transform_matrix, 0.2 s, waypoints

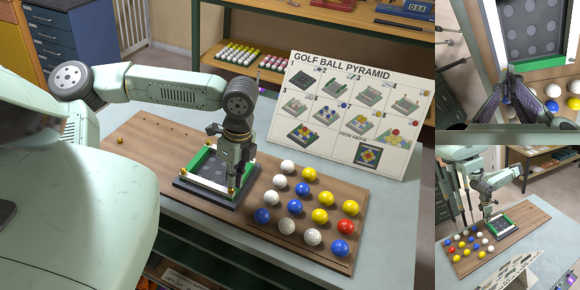R 545 -227 90, 0 0 -100, 90 -44 0, 0. Base. Camera -50 -296 703, 75 14 -64, 22 -98 4
matrix: 0.437 0.900 -0.004 0.545 0.900 -0.437 -0.001 -0.227 -0.003 -0.003 -1.000 0.090; gripper: 0.000
base: 0.000 0.000 0.000

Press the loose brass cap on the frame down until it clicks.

matrix: 0.437 0.899 -0.003 0.545 0.899 -0.437 -0.001 -0.227 -0.002 -0.002 -1.000 0.090
